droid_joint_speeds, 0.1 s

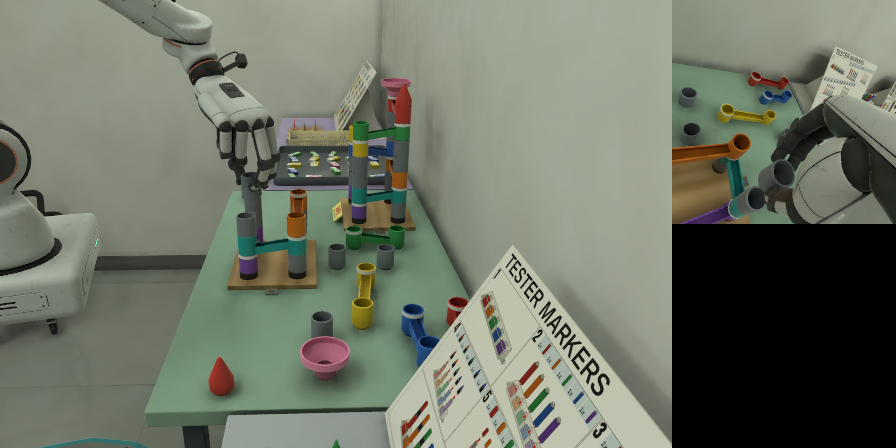R joints -24 -6 129 -64 71 86, 486 45 225, 0 -2 -100, 53 -85 2, 30, tips 21 41 177, 33 92 178, 8 91 178, -14 61 80, -31 59 72. Torso joints 528. Base. Camera 360 -988 556, 26 89 -38, 96 -28 0

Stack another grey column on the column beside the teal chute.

[-0.09, 0.04, 0.16, -0.03, -0.09, 0.29, 0.89, 0.000, 0.000, 0.000, 0.000, 0.000, 0.000, 0.000, 0.000, 0.000, 0.000, 0.000, 0.000, 0.000, 0.000, 0.000, 0.001, 0.000, 0.000, 0.00]
